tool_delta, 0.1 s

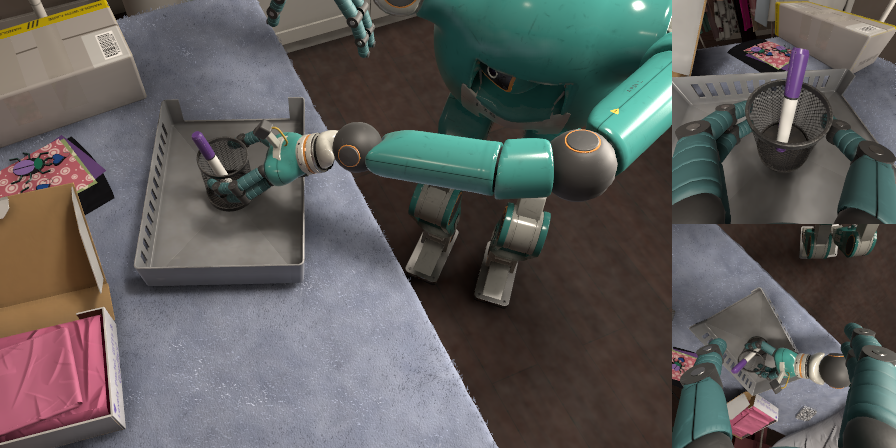R -27 635 753, 0 100 0, 92 0 -38, 126, tips 0 -75 146, 12 74 147, -12 74 147. L -178 822 648, -88 43 19, 20 -2 98, 72, tips 0 49 145, 12 -41 146, -12 -40 146. Camera 910, 0 84 55, 100 0 0

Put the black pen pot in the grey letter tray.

R500500500 L500500500500500500486t500483499i500515498m500515498
